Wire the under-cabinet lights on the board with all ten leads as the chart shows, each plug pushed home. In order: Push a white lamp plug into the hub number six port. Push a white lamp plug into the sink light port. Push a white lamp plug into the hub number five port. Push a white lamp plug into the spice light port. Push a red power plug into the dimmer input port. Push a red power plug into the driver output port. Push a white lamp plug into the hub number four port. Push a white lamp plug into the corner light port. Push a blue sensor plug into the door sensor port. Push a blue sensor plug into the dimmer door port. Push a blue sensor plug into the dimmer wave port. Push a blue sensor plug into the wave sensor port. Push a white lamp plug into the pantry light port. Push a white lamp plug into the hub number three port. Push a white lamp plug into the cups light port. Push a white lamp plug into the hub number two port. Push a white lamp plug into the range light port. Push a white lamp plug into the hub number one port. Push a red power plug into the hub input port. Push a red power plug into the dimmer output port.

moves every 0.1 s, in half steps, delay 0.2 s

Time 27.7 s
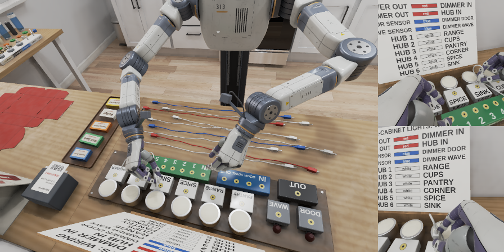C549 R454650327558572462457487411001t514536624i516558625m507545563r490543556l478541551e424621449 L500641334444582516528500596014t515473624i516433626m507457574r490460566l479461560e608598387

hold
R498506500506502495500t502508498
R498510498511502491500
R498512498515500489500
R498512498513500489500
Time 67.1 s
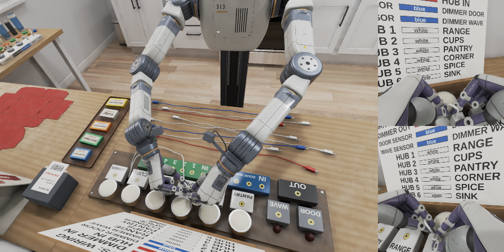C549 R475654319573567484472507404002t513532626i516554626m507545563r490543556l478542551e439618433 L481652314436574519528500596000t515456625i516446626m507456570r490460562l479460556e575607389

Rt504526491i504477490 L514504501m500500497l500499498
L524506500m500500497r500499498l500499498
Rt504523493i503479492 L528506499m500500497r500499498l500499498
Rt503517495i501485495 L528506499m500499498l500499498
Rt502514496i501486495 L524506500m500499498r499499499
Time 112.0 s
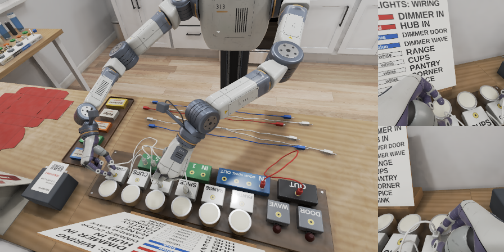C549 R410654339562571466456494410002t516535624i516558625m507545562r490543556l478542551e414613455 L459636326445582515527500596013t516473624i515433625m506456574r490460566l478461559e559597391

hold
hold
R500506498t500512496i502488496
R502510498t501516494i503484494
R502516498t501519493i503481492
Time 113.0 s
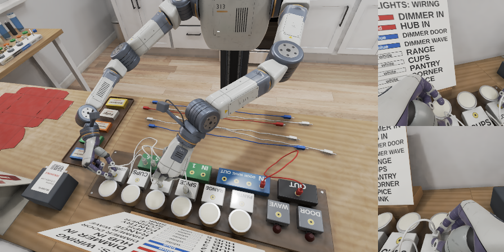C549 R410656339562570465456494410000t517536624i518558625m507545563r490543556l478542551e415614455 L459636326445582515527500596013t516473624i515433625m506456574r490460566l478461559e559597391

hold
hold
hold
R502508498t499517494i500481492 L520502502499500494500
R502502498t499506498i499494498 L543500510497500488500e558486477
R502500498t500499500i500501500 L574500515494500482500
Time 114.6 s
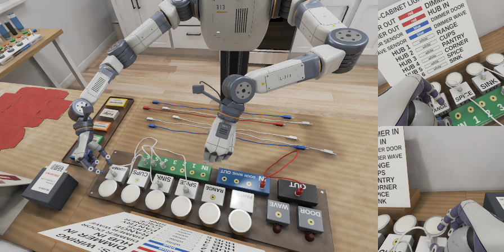C549 R403646343559574467457494410014t516527624i516567625m506543573r490541563l479539557e409606459 L502636337477597506527501596013t516473624i515433625m506456574r490460566l478461559e601586384

R530458562517496537500r500499501 L601500529496502474500
R549484570517496537500r500499501 L599500527494500474500
R555492571515494537500 L599504527494500474500
R559498573517494537500l500500501 L599510527494500476500e566484522
R561498573518494539500 L599514527494500476500e564484524
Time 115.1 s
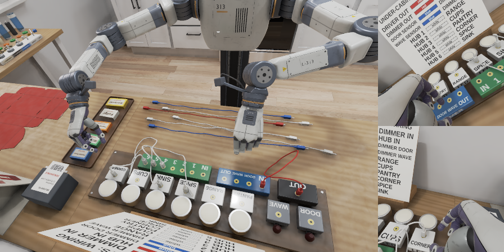C549 R405634355539589477460494408014t516527624i515567625m506543574r490540566l479539559e402595471 L523636343495600501528501596013t516473624i515433625m506456574r490460566l478461559e614583387

R561500573518496539500 L597520525496500478500
R559502573517496537500 L597524525496500478500
R559506573517494537500 L597526525496500480500
R559516573519494536500e499488506 L597528527494500480500
R561530575520494538500 L597528525494500480500
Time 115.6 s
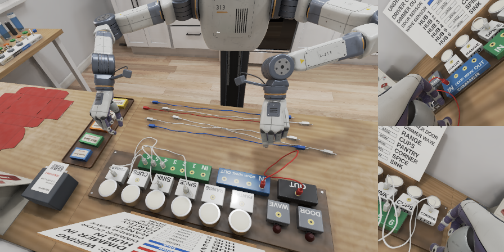C549 R418634373510599490466494406014t516527624i515567625m506543574r490540566l479539560e399591481 L547639350513599496528500596013t516473624i515433625m506456574r490460566l478461559e629581393

R561544575520496538500 L597528525494500480500
R561556577518496539500 L597528525496500480500
R559560573517496537500 L593526526496500480500e558504545
R550552562515496529500 L578522521497500484500e548500540
R538538545512496521500 L556516517497500488500
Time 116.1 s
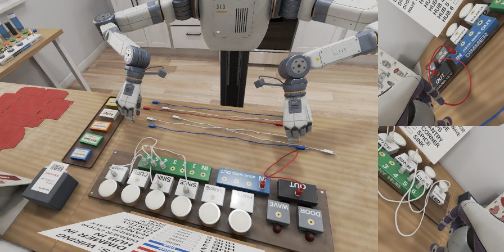C549 R430642391479598503470497405014t516527624i515567625m506543574r490540566l479539560e399591481 L570646356528596492528500596013t516473624i515433625m506456574r490460566l478461559e644583403

R520520524507498511500 L529508507
L510504503500500496500
R500504500
hold
L500500500
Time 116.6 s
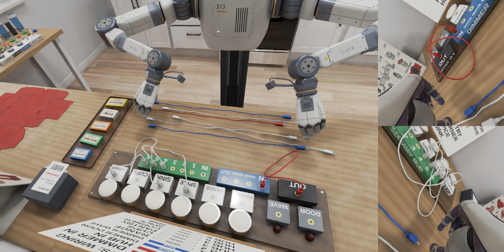C549 R437649401464593509473499404014t516527624i515567625m506543574r490540566l479539560e400594477 L583649359536593490528500596013t516473624i515433625m506456574r490460566l478461559e651583409

L494502501494500501500
L484508503486500503500
L470516507478500504500
L463522509472500505500
L459528508468500505500
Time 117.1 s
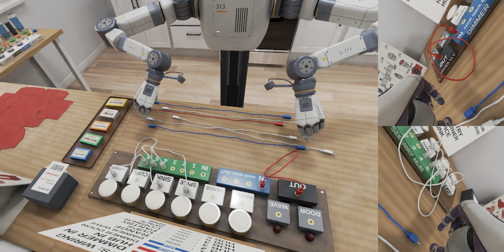C549 R437649401464593510473499404014t516527624i515567625m506543574r490540566l479539560e400594477 L582649359536592486528503596013t516473624i515433625m506456574r490460566l478461559e650584408

L457536510466500505500
L463546507470500505500e457542470
L470558507478500504500e457542474
L484556503486500501500
L492546503
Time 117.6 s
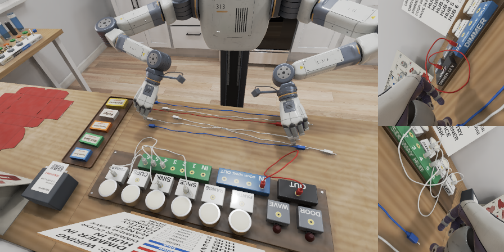C549 R437649401464593510473499404014t516527624i515567625m506543574r490540566l479539560e400594476 L572657360532587463528529592013t516473624i515433625m506456574r490460566l478461559e641594401

L498530500
L500522500
L502514502
L503506506
L505502514t500501501
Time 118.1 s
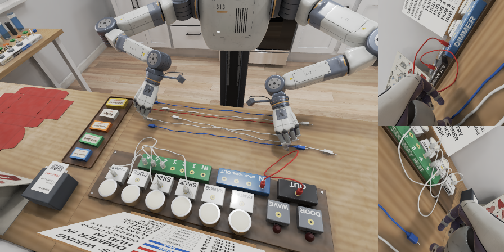C549 R437649401464593510473499404014t516527624i515567625m506543574r490540566l479539560e400594476 L570666361532586459527533590013t516473624i515433625m506456574r490460566l478461559e638598399

L508502523
L511502531
L511502533t500503501
L508498525t500504501
L503494512
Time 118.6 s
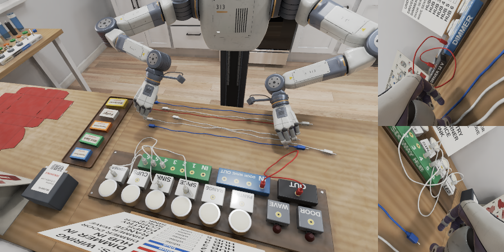C549 R437649401464593510473499404014t516527624i515567625m506543574r490540566l479539560e400594477 L571667364532586459528533590011t515471624i515433625m506456574r490460566l478461559e639599401

L502482500502500500500t500504500e504484500
L503464494504500500500e514472503
L513446485512500499500t500499500e529454511
L526438476524500496500e540444522
L537438466534502495500e547436532
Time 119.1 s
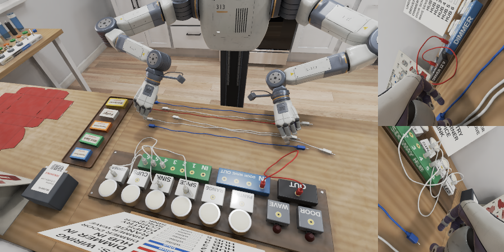C549 R437649401464593510473499404014t516527624i515567625m506543574r490540566l479539560e400594477 L573662367532586461528531591015t515475625i515433625m506456574r490460566l478461559e642595402

L543450464538502495500
L539462468534502495500
L530472475528500495500
L517482484518500498500
L507492493
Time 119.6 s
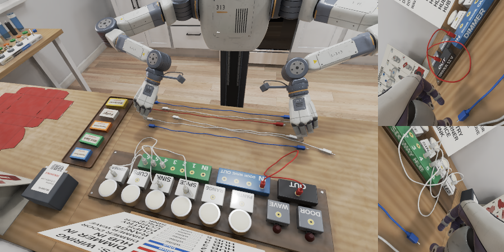C549 R437649401464593510473499404014t516527624i515567625m506543574r490540566l479539560e400595477 L581651361535592481529508595013t515473625i515433625m506456574r490460566l478461559e650585408

L502498498502500500500
hold
hold
R502512500503500510500 L498510500497500490500
R504524500506500520500 L496524500494500482500
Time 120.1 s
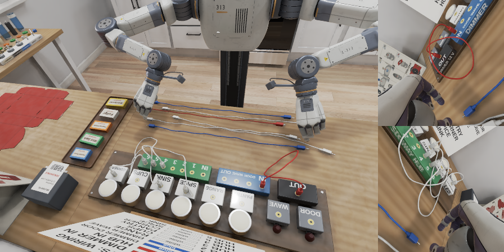C549 R437649401464593510473499404014t516527624i515567625m506543574r490540566l479539560e400595477 L583649360536593489529500596013t515473625i515433625m506456574r490460566l478461559e651583409

R508536497511500527500e519514444 L494538501491500473500
R508542495511500531500e526522437 L494544501491500469500
R508544497511500535500e530526435 L492546503489500465500
R508546499511500535500e532532439 L492546503489500465500
R508542499509498533500 L492542503489500467500
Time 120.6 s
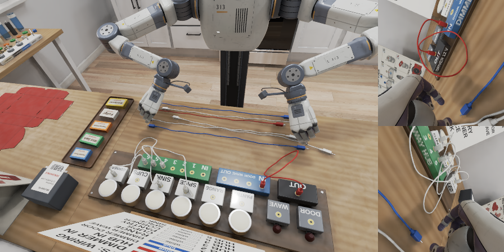C549 R438656400448584515473500404014t516527624i515567625m506543574r490540566l479539560e403597468 L583655359552584484529500596013t515473625i515433625m506456574r490460566l478461559e644585403

R508538497509498529500 L494538503491500471500
R506536499506500520500 L496536502494500480500
R502536500 L498536502
R498530502 L500530500
R500522502 L500520500
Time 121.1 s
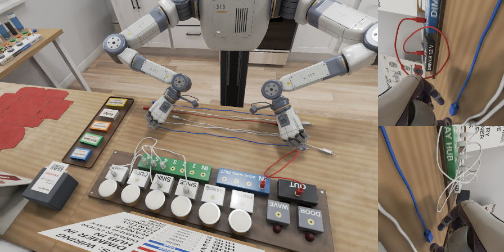C549 R439665400431569520473500404014t516527624i515567625m506543574r490540566l479539560e411604456 L582664360569569479529500596013t515473625i515433625m506456574r490460566l478461559e631591394

R500512500 L500512500
R500508500 L500508500e498498498
Le498496498
hold
R500502500t500504499i500496499l500500499
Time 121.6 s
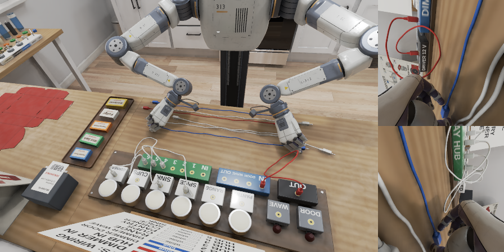C549 R439669401430569520473500404014t515527624i515567625m506543574r490540566l479539560e412607456 L582668360569569479529500596013t515473625i515433625m506456574r490460566l478461559e629594394

Rt501508498i501491498m500500497r500500497l500500498 Lt500494499i500504500
Rt501507499l501500497
Rm500500497r500500497 Lt500494500i500505500
Rt501505499i501495499m500500497r500500497l501501497 Lt500496500i500505500
Rt501506498i501494498m500500497r500500497 Lt500497500i500505500
Rt501508498i501492498m500500497r500500497l500500498 Lt500496500i500505500
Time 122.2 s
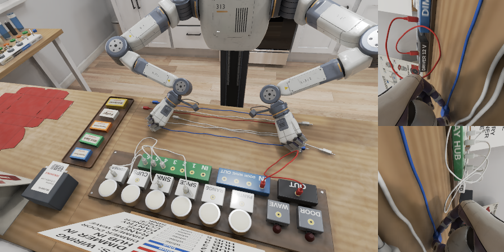C549 R439669401431569520473500404003t515533623i516560624m506543571r490540563l479539557e412607456 L582668360569569479529500596006t515468624i516437625m506456574r490460566l478461559e629594393

Rt500508498i501491497m500500497r500500497l500500498 Lt500499500i500501500
Rt501510497i502489496m500500497l500500498 Lt501493497i501507497m500500499r500500499l500500499
Rt501508497i502491497m500500497r500501498l500501498 Lt502486495i503514495m500500497r500500497l501500497
Rt500502499i500497499m500501498r500501498l500501498 Lt502482493i503518493
Rt501504499i501495499m500501498 Lm500500497r500500497l501499497
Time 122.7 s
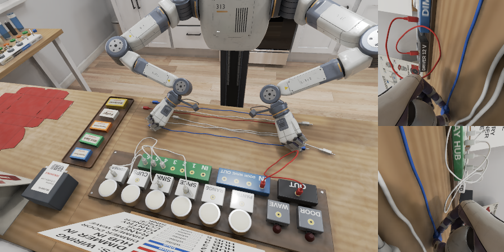C549 R439669401431569520473500404001t515535623i516559624m506543566r490540559l479539553e412607456 L582668360569569479529500596002t515466624i516441626m506456574r490460566l478461559e629594393

Rt500503499i500497499r499501499l500501499 Lm500500497r500500497
Rt500504500i500497500m500501499 Lm500500497r500500497l500500498
Rt500506499i500495499r500502499l500501499 Lm500500497r500500497l500500498
Rt500504499i500497499
Rt501506498i501495498 Lm500500497r500499497l500499498
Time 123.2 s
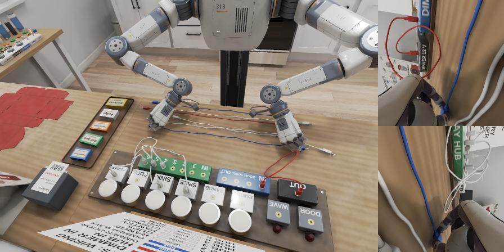C549 R439669401431569520473500404003t515534623i516559624m506545563r490541557l478541551e412607456 L582668360569569479529500596000t515464624i516442625m506456569r490460561l479460555e629594393

Rt501507498i501493498
Rt501505499i501495499
Rt501507498i501493498 Lm500500497r499499498l500499498
Rt501509497i501492497
Rt501511496i501490496
Rt501513496i502488496 Lm500499499r500498499
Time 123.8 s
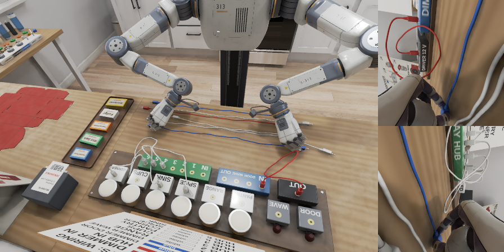C549 R439669401431569520473500404002t515535623i516559624m506545562r490543556l478542551e412607456 L582668360569569479529500596001t515464624i516442625m506456564r490459557l478458551e629594393

R502486500500500498500i502487495 L498490500500500502500
R506460497500500496500t502511496i502489496 L496472502
R514426495497500488500t502509497i502491497e486462503 L490448503503500506500
R523398492494500478500t501503499i501496499 L484430505503500510500
R533386489489500469500t500502499i500497499 L480416506505500516500e521454508
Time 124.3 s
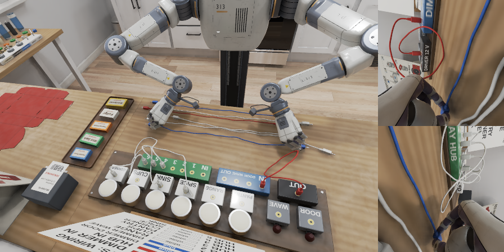C549 R439664400432571519473501404001t515536623i516559624m506545562r490543556l478542551e411606456 L581666360568570479529500596001t515464624i516442625m506455562r490457555l478458551e629593394

R537390487489500463500 L477414508506500522500
R543404482488500461500t500505498i500495498 L474416506508500525500
R550418473488500459500t501505499i501496499 L476422504509500527500
R559434464486500459500t500504499 L480432500509500529500
R566444456486500459500e506486481 L487444495509500529500
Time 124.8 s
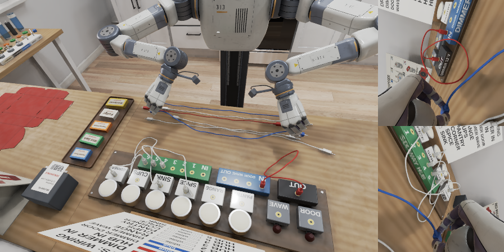C549 R448641397453587513473500404002t515534623i516559624m506545562r490543556l478542551e407596459 L576647362556581482530500596001t515464624i516442625m506455562r490457555l478458551e635584396

R570452453486500459500e512488475 L495458488511498529500
R574454451488500457500t501504499 L501466484511498529500
R574458451488500457500i500495498 L506474479509500529500
R576458449486500459500 L508478477509500529500
R586466448486500459500i500495499 L510480477509500529500
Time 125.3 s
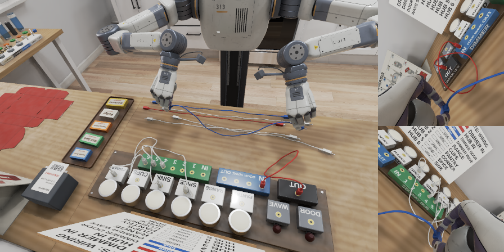C549 R466629387485599504473499404003t515535623i516559624m506545562r490543556l478542551e409593454 L573636360536593489529500596001t515464624i516442625m506455562r490457555l478458551e643580402

R596476447487500463500 L508480477509500529500
R603488446489498465500e545520446 L508482477509500529500
R607494446489498469500t501505499e551520443 L508484477509500529500
R610498448491500469500t500506499i501494498e553520445 L510484477509500529500
R610500448489500469500t500508498i501492497 L510482477509500529500
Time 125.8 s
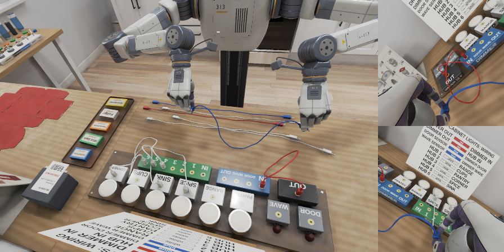C549 R488623374515599494473498404003t516534623i516559625m506545562r490543556l478542551e417596444 L574632355513599496529500596001t515464624i516442625m506455562r490457555l478458551e652580410

R610500448489500471500t500506499i501494498 L510480477509498529500
R610500448489500471500t501508498i501492498 L508480477509498529500
R610500448491500471500t502510497i502490497 L508482477509500529500
R607502446489500469500t502511496i502488496e569530462 L508482477509500529500
R594506435489500469500t501513496i502487495 L508482477509500529500
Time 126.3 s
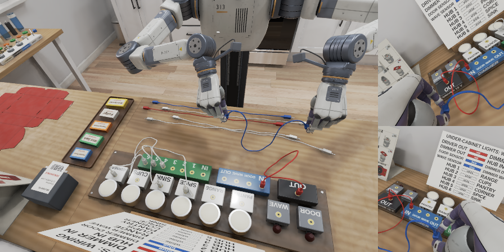C549 R515622362538591487473498404002t515535624i516559625m506545562r490543556l478542551e431602432 L575627350490599503528500596001t515464624i516442625m506455562r490457555l478458551e657581416

R565516416489500471500t501514495i502485494 L508484477509500529500
R527524397492500475500 L508486475509500529500
R493532386492502479500t502516495i503484494 L505490469509500529500
R471542386492502481500e526518494 L500500458509498527500e495502492
R462554391492502483500 L493516444509498527500e482504476
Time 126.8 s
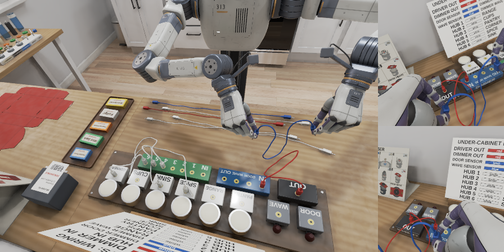C549 R532625341559579482473498404001t515536623i516558625m506545562r490543556l478542551e448611425 L576623344465593510528500596001t515464624i516442625m506455562r490457555l478458551e660583420

R466574413495500486500 L486528433508500525500
R477598446 L481540427506500522500
R488606475498502496500 L482540433503500516500
R493590493 L485532449503498512500
R498556500 L491518469
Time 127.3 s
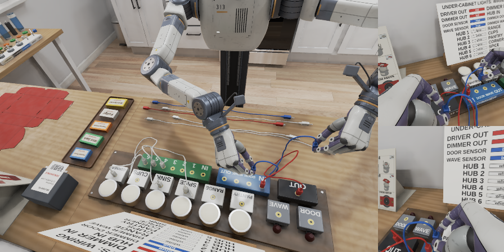C549 R527641323566572480473498404001t515536624i517558625m506545562r490543556l478542551e453615424 L573628330449584515528500596001t515464624i516442625m506455562r490457555l478458551e656585414

R498526502t502510497i501489496 L497508486500500504500
Rt501505499i500493498 L500502496
hold
Rt501506498
hold
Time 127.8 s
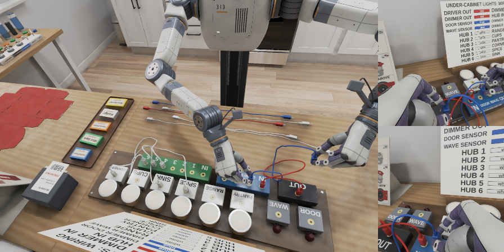C549 R527651323566572479472497404002t515535624i516559625m506545562r490543556l478542551e455621426 L572632325445582516528500596001t515464624i516442625m506455562r490457555l478458551e651588409

R498502500500498496500
R498506502501498490500
R496510502501498486500
R496510502
R498510502
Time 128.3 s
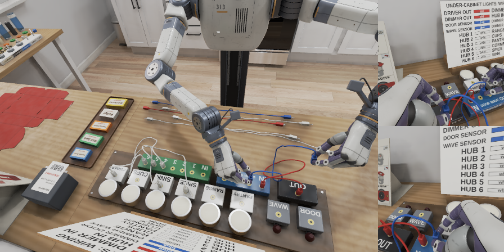C549 R527651323569569479473499404002t515535624i516559625m506545562r490543556l478542551e455622427 L571632325445582516528500596001t515464624i516442625m506455562r490457555l478458551e651588409

R500510502
R502510500
R502510500
R500508500
hold
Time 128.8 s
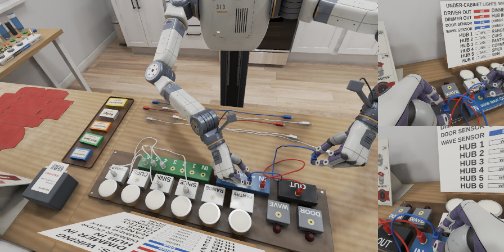C549 R527653323571567480473499404002t516535624i516559625m506545562r490543556l478542551e455623428 L571632325445582516528500596001t515464624i516442625m506455562r490457555l478458551e651588409

hold
R500504500t500508497i501491497
Rt501510497i502490496
Rt501514495i503486494
R502506498t502520493i504481492
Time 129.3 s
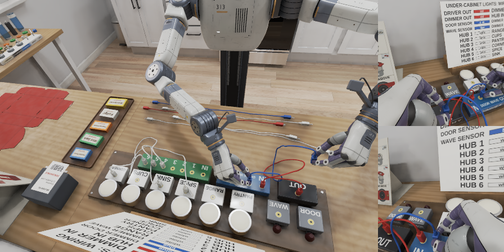C549 R526654324571567479473499404002t516535624i516558625m506545562r490543556l478542551e455624428 L571632325445582516528500596001t515464624i516442625m506455562r490457555l478458551e651588409

R502510498t502523491i504478491
R502514498i502478490
R500518500
R500520500e502502500
R500524500e502502500
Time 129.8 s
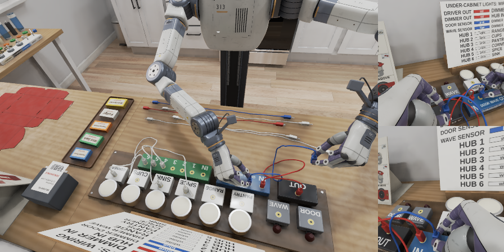C549 R527655323572567479473499404001t516536624i516558625m506545562r490543556l478542551e456624428 L571632325445582516528500596001t515464624i516442625m506455562r490457555l478458551e651588409

R500524500 Lt503483494
R500526500
hold
hold
R500510500t500517493i503484493 L498500478500496502500
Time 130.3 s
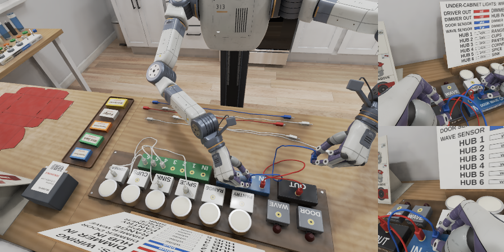C549 R527657323572566479473499404001t517536624i516557624m506545562r490543556l478542551e455624428 L571631325445582516528500596001t515464624i516442625m506455562r490457555l478458551e651588409

R500502500t500506498i501494498 L494500458501494506500
R500500498t500499500i500501500 L490500435501490508500
R500500498t500497500i499503500 L489500423503488510500
Rt500496500i499505500 L488498417501486512500
R500498500t499494500i499507500m500499505r500500503l500499503 L488498417501486512500e440508455
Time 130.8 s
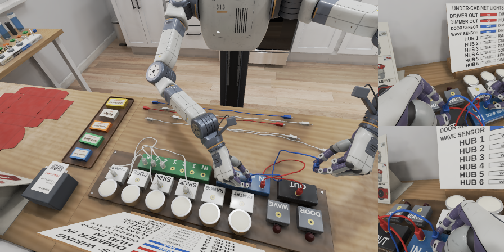C549 R527657323571567479473499404003t517533624i516559625m506545563r490543556l478542551e455624428 L570631317442580514524500597001t515464624i516442625m506455562r490457555l478458551e648589406

R492490503i499505501m500499504r500499504 L488502417501486512500
R480476506t499497501m500499507r500498507l501498506 L489510421501486510500
R463452511t499499500i500501500r500499504l500499503 L490534435501488508500
R451430515500500502500m500501504r499501503 L492556453501492506500
R449414511500500504500t499500500m500501503r500500502l500500502 L495576472500494504500
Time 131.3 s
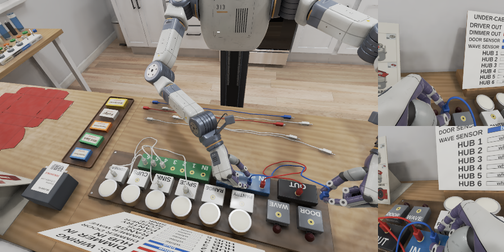C549 R525655324571567480473499404013t516527624i515566625m507544569r490541562l479540555e454624428 L568632298433574509514500599001t515464624i516442625m506455562r490457555l478458551e633592396

R458408502503500508500m500500502r500500502e461446494 L499580486
R479414474505500512500m500500502e497432470 L502570496
R497428446506500518500r500499501l501500502 L502550500
R517462422508500523500m500500502r500499501 L500528500
R524494413508500525500r500499501
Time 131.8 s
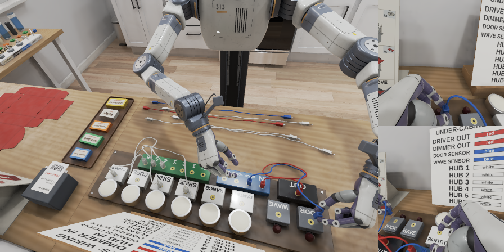C549 R515635323567571480472499404013t515527624i515567625m507544573r490541565l478539558e445614427 L567647293431572507510500599001t515464624i516442625m506455562r490457555l478458551e623602392

R523516428506500520500
R515524450503500514500e584466470
R506518475
hold
R498504498
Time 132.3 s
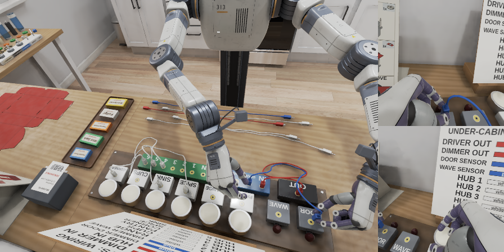C549 R519635307556582485473500404013t515527624i515567625m507544574r490540566l479539559e466601416 L567650292431572507510500599001t515464624i516442625m506455562r490457555l478458551e622604392

hold
hold
hold
L502508500500500502500
L504516498500502504500
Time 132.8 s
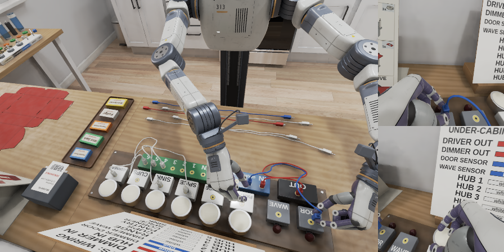C549 R519636307555582484473500404013t515527624i515567625m507544574r490540566l479539559e468600415 L567650292431572507510501599001t515464624i516442625m506455562r490457555l478458551e622604392

L504520498
L502516498
L500512500
L500510502
L500508500
